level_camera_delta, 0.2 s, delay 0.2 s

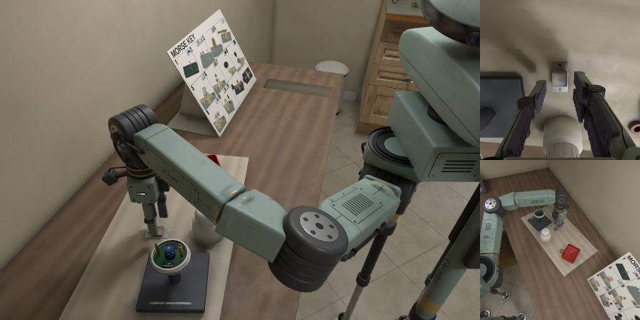R -188 605 531, 0 100 0, 2 0 100, 38. Base. Camera 664, 0 63 77, 100 0 0

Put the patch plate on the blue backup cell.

R500503500500500500500
